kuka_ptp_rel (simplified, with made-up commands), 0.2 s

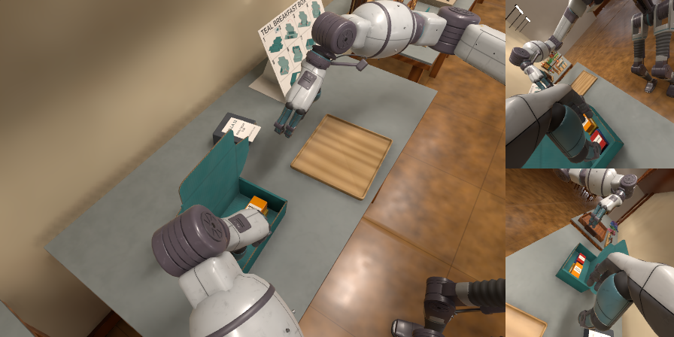R joints 99 56 -64 108 92 -66 -30, 712 -183 245, 17 -6 -98, 27 96 -1, 56, tips 21 20 153, 30 96 154, 6 96 155. L joints 86 44 -41 93 103 -98 -75, 714 222 244, 16 -7 -98, 44 90 1, 55, tips 21 -20 153, 30 -96 155, 6 -96 155. Torso joints 445. Base. Camera 583 526 942, 20 -58 -79, -94 -34 1

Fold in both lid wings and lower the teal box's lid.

R: PTP_REL {A1 0.02, A2 -0.07, A3 -0.03, A4 -0.05, A5 -0.04, A6 -0.03, A7 0.03}
R: GRIP(56.8)
L: PTP_REL {A1 -0.01, A2 0.00, A3 0.01, A4 -0.08, A5 0.01, A6 -0.01, A7 -0.08}
L: GRIP(55.0)
SET_base({forward 2.0, left -27.9, turn_left 3.50})
